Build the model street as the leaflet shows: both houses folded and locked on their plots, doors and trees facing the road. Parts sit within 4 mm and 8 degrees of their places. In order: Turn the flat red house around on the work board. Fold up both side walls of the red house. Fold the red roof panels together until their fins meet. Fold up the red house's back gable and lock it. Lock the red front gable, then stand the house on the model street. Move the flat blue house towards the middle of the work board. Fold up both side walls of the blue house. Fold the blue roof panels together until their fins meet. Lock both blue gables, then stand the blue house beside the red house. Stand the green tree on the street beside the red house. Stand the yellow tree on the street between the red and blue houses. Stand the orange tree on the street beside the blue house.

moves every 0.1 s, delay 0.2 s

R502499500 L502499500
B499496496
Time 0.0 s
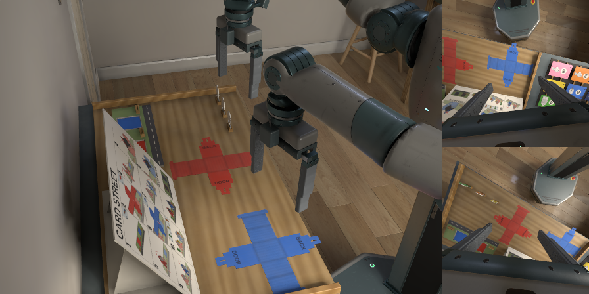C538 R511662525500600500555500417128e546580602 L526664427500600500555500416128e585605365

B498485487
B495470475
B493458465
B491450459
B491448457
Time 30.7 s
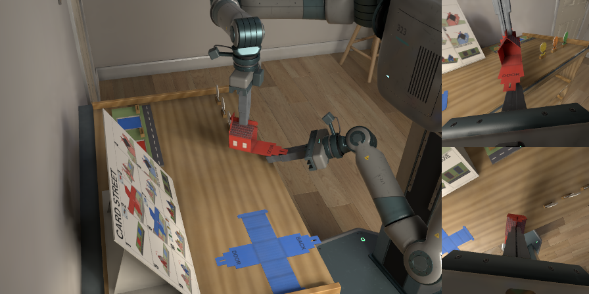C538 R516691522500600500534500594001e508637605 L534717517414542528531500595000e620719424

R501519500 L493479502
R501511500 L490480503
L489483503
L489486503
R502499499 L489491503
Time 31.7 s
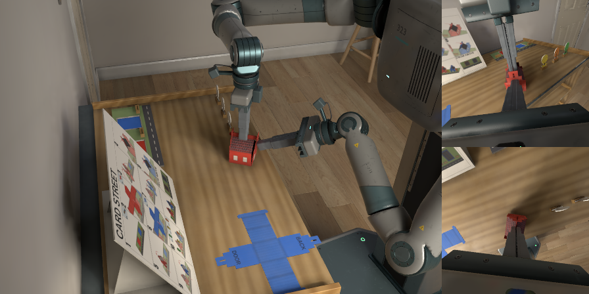C538 R516703522500600500531500595001e510643606 L526707519414543528531500595000e610717429

hold
L501500500
L510503497
L520508494
L526518492
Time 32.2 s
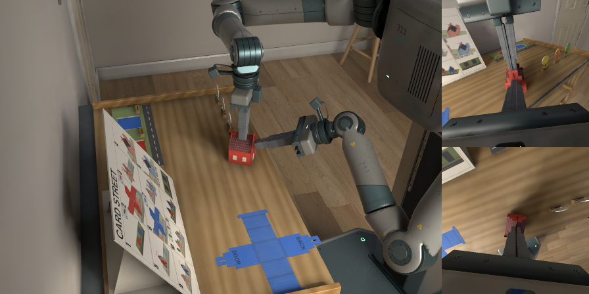C538 R516703523500600500531500595001e510643606 L525707520414543528531500595000e608716429

L525525492
L518522495
hold
hold
L501500500
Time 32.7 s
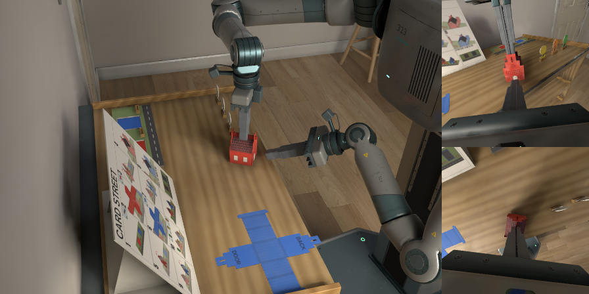C538 R516703522500600500531500595001e510643606 L533715517414542528531500595000e618719425

hold
hold
R500494500 L505493498500500500540
R499489500 L508488497500500500540e502502502
R498485500 L508488498500500500540e502502502
R495484500500499501500 L505493499501500500540e502501502
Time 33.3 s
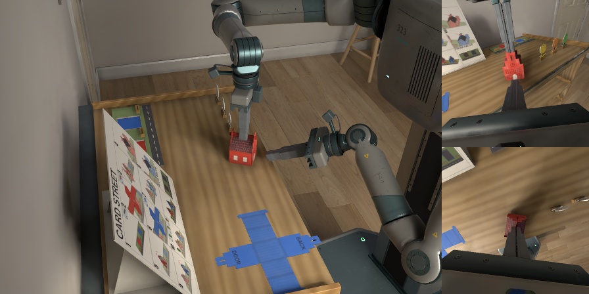C538 R516702522500600500531500595001e510643606 L534715517414542528531500595012e619719425

R485483502500497500500 L502497499500499501540
R471484503500495500500
R454487505500492500500e500486506
R443492506500489500500e500489505 L501499500500500500500
R436496507500488501500e499491501
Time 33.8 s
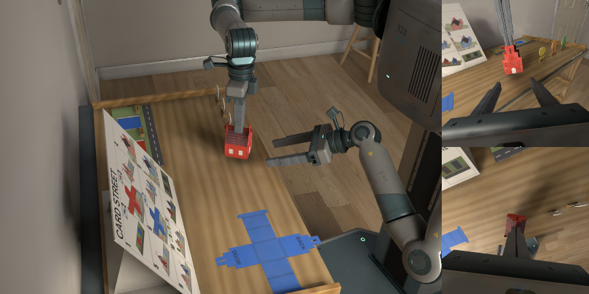C538 R511696523500600500528500596001e509639607 L535713516414542528530500595080e620719425

R433498507500487501500e498495497
R432498507500487501500e496494493
R431498507500487501500
R431498507500487501500
R432499507500487502500
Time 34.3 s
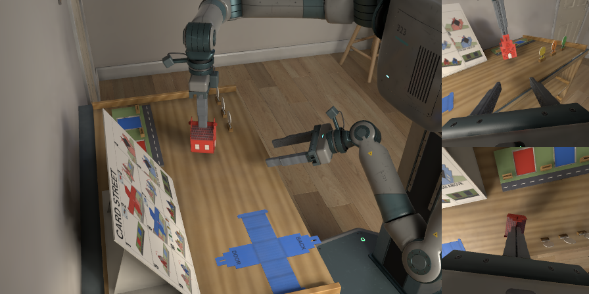C538 R485694527501600500511500599001e509635607 L535712516414542528530500595080e620719426

R432499507500487502500
R433499506500487502500
R434498506500488501500
R439498506500488501500
R451498505500491502500
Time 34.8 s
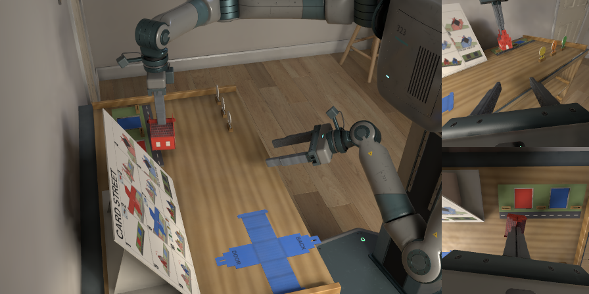C538 R455694531501600500492500600001e505633599 L535712516414542527530500595080e620720426

R466498503500493502500
R482498501
R493499500
hold
hold
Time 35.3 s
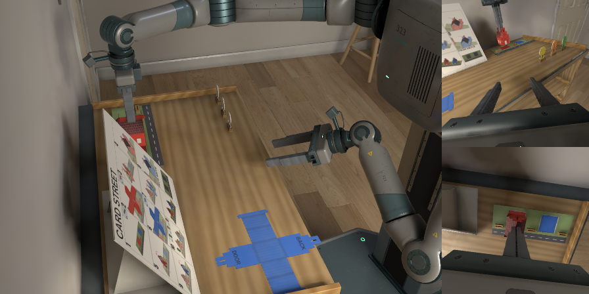C538 R435694534501600499479501598001e501631587 L535713516414542527530500595080e620720426

R501499500501500501500
hold
hold
R501504499
R501509499
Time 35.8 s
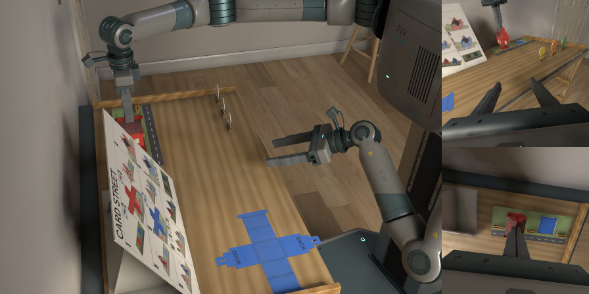C538 R435694534500600500479500598001e501631587 L535712516414542528530500595080e620720426

R501514499
R501515500
R501513500e499503496
R501509500e500502497
hold
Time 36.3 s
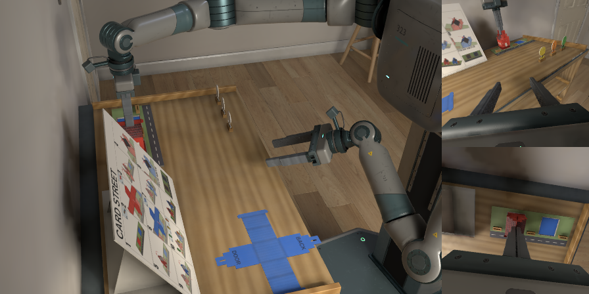C538 R435698534500600500479499598001e501633587 L535713516414542528530500595080e620720426

R501501499
hold
hold
hold
R502498500500500500517
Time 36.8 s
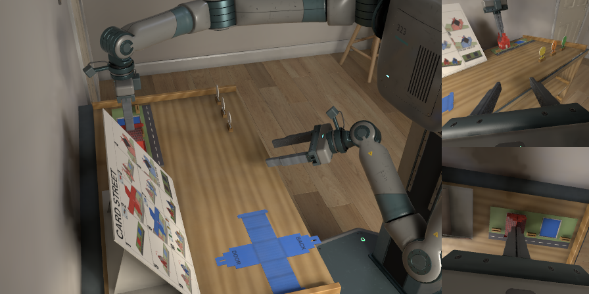C538 R434701534500600500479500598001e501634586 L535712516414542528530500595080e620719425

hold
hold
hold
L500499500500500500540
R501493500 L496499499500500500540
R501487499 L489499498500500500534
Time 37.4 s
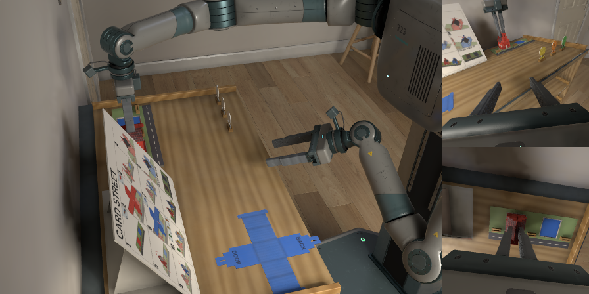C538 R434701534500600500479500598018e501634587 L535712516414542528530500595080e620719425

R502482499 L478500497
R504480497500500500540 L467500497
R512478492500500500540 L458500496
R522478484500500500540 L454500496
R536483473500499500523 L454500495
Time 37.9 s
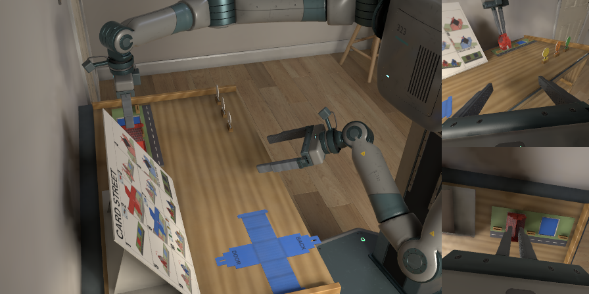C538 R435696533500600500479500598042e501631587 L527713516414542527530500595128e613717425

R547489465 L458500495
R554495458e499503495 L467499496
R556499455e498503490 L477499497
R554503452 L488499498
R551505449
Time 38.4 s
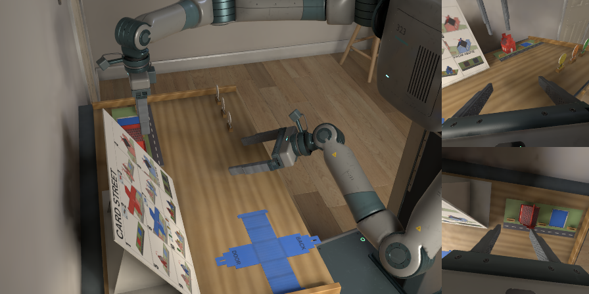C538 R448690522499600500478499598080e502631588 L510713515414542527530500595128e603712424

R547508446
R544509443
R543510442500499499500
R542510441
R542511442
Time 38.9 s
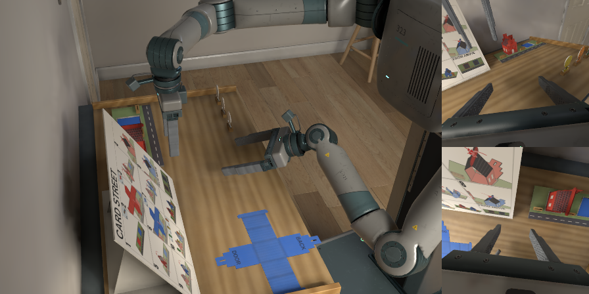C538 R468693500499600501478499598080e500634578 L506713515414542528530500595128e601711424

R542511442
R542511442e505509449
R542511442e507507447
R541510442499499500500
R541510442
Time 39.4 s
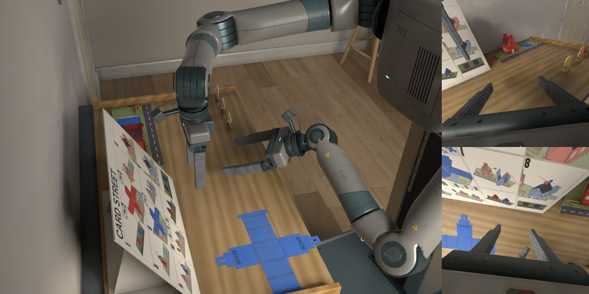C538 R485698475500600501478499597080e500639557 L506713515414542528530500595128e601711424

R541510443
R541511443
R540510444
R538510448
R531507458
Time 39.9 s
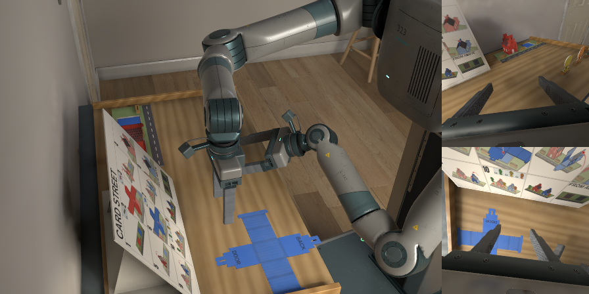C538 R501703450500600500477500597080e504642534 L506713514414542527530500595128e601711424

R522505471
R512502484
hold
hold
hold
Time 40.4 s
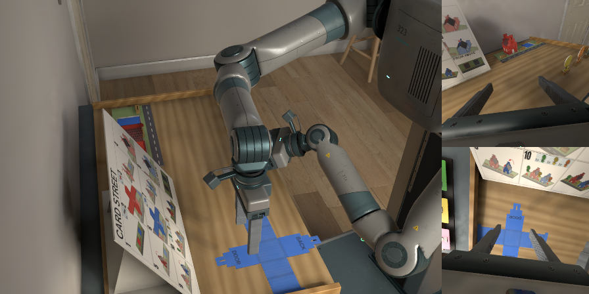C538 R513706432500600500477500597080e511644517 L506713514414542528530500595128e601711424

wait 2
L501500501
R501499502
hold
L500499501
hold
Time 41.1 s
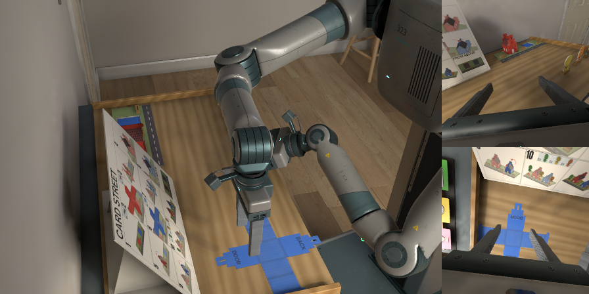C538 R513707432500600500477500597080e511644517 L506714514414542528530500595128e601711424

hold
L501499501
R500501501500499500490
R500508501
R501518501
R501530500
R501536500
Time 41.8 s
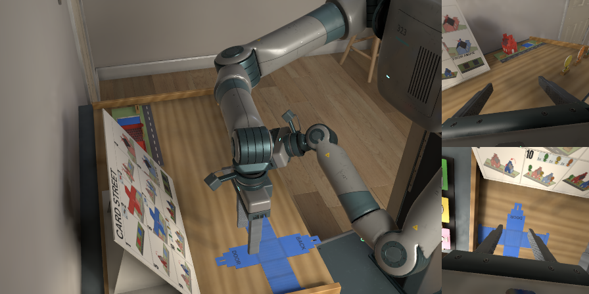C538 R513707432500600500476500597070e511644517 L506713515414542528530500595128e601711425

R501532500e505514499
R501523501500500501500
R501514500
R501508500
hold
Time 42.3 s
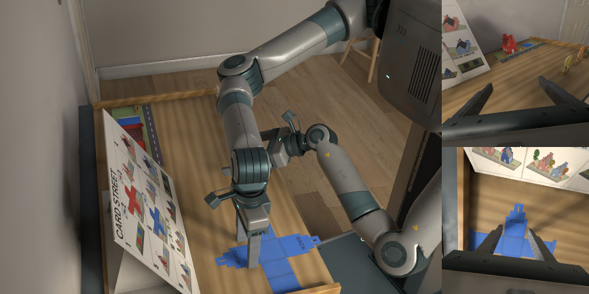C538 R513720432500600500476500597070e513650517 L506713515414542528530500595128e601711425

hold
R501503501500500500495
hold
hold
hold
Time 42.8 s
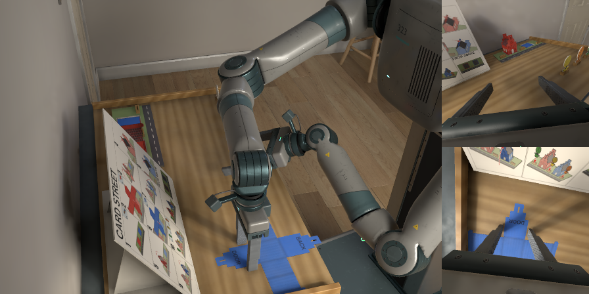C538 R513722432500600500476500597066e514651517 L506714515414542528530500595128e601711425

R501503501500500500495
hold
R501503501500500499500
R501502501502500495500
R501502501503500490500
